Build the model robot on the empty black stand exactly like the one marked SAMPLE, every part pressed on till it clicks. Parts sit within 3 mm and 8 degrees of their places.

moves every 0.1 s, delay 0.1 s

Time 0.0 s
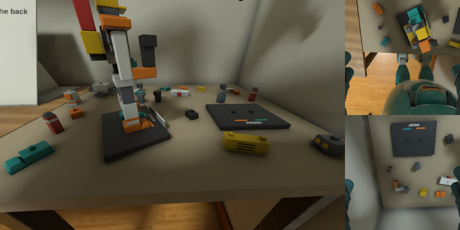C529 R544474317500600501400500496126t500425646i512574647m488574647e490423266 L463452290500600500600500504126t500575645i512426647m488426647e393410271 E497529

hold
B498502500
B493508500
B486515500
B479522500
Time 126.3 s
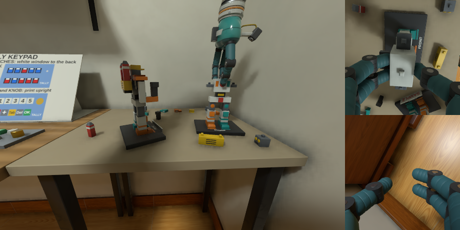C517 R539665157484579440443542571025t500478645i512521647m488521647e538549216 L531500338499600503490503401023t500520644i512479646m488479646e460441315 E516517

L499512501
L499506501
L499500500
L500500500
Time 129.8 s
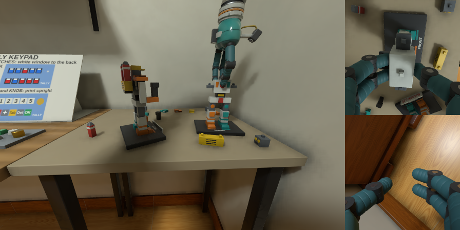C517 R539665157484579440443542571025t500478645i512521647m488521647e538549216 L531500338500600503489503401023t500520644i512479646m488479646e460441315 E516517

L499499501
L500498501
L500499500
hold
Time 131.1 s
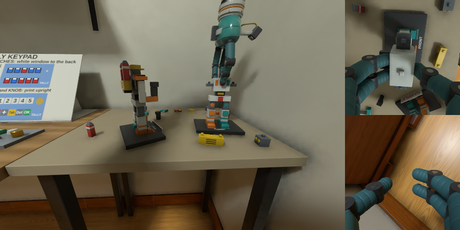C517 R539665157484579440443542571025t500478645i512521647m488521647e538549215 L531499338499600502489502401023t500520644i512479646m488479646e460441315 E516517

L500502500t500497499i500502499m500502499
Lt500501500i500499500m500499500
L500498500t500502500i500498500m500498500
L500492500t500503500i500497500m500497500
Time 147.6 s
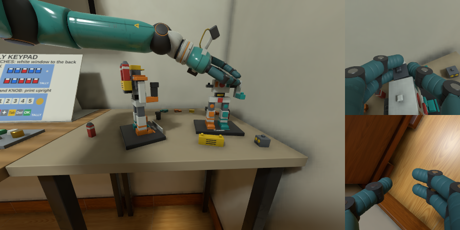C517 R539665157484579440443542570025t500478645i512521647m488521647e538549215 L539499336590544497479537410008t500514646i512493644m488484647e415469318 E516517

Lm500514495
hold
L500501501500502500500
L500501501500505501500
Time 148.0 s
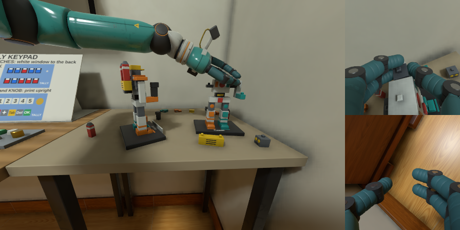C517 R539665157484579440443542571025t500478645i512521647m488521647e538549215 L539499336590544497479537410008t500514646i512494644m488484647e415470318 E516517

L500507500500504502500
L500514500500501503500
L499516500m500512496
hold
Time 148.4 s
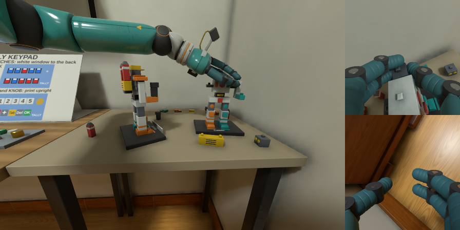C517 R539665157484579440443542571025t500478645i512521647m488521647e538549215 L540500336589545494474537411007t500513645i512493644m488483647e416472319 E516517

L499503500500501500500t500494498i500503499m500514495
L499495500499501499500i500504498m500516494
L500495501499500499500
L500497500i500502499m500514495
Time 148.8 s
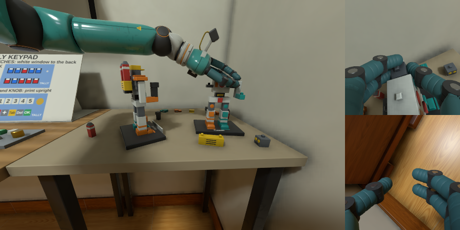C517 R539665157484579440443542570025t500478645i512521647m488521647e538549215 L539500336589545493474537411008t500514646i512493644m488484647e416472318 E516517

hold
hold
hold
L501499500
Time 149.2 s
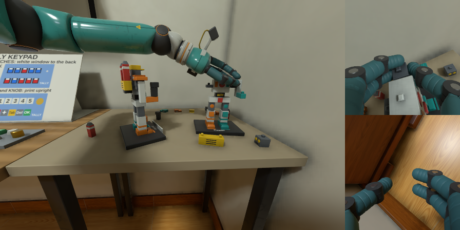C517 R539665157484579440443542571025t500478645i512521647m488521647e538549215 L539499336589544493475537411008t500514646i512494644m488484647e415472318 E516517

L501498500i500499500m500512495
L500495500
L500495500t500493497
Li500501500
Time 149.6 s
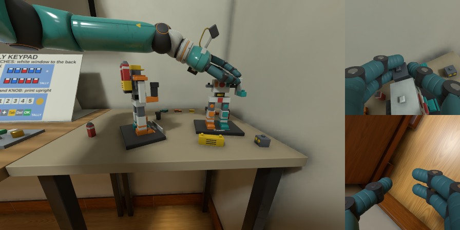C517 R539665157484579440443542571025t500478645i512521647m488521647e538549215 L539498336589544493475537411008t500514646i512493644m488484646e416471318 E516517

hold
Lt500491496i500502499m500513495
Lt500490496i500502499m500514495
L500499500
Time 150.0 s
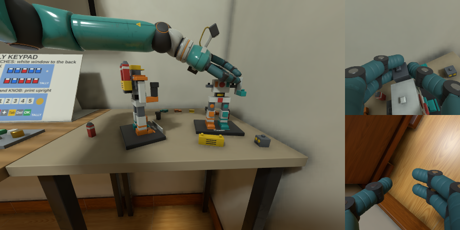C517 R539665157484579440443542571025t500478645i512521647m488521647e538549215 L539498336589544493475537411008t500514646i512494644m488484646e416471318 E516517

L500497500t500490496i500502499
L500496500
hold
hold
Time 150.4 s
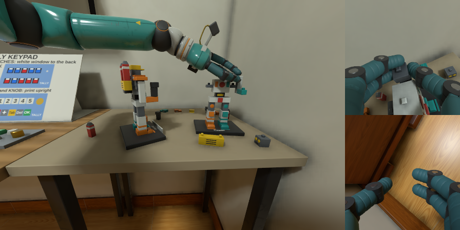C517 R539665157484579440443542571025t500478645i512521647m488521647e538549215 L539497336589544493475537411007t500514646i512494644m488484646e416471318 E516517

hold
L500501501499501504500
L501502501497502507500
L501504501498502505500
L500507501
